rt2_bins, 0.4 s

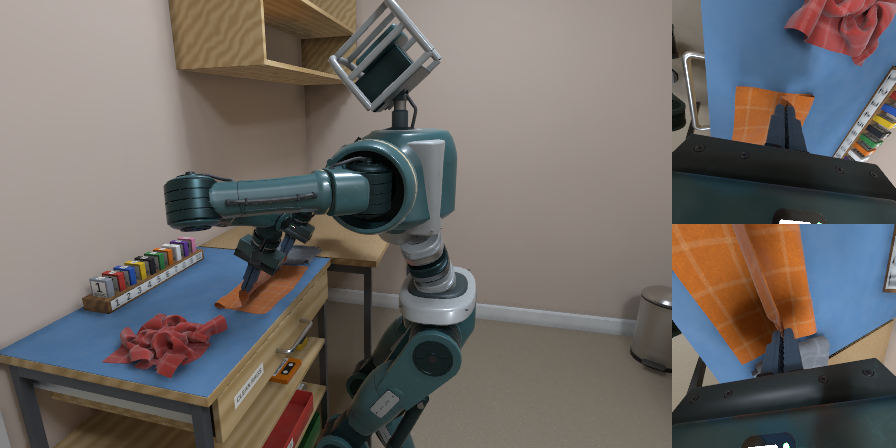R 417 -149 864, 45 1 -89, 89 3 45, 3. L 386 132 875, 43 1 -90, 90 4 43, 2. Base. Camera -139 973 1303, 31 -91 -27, -95 -31 -2

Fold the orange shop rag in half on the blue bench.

0 115 128 109 128 124 128 255 113 128 105 128 123 128 253 128 128 128
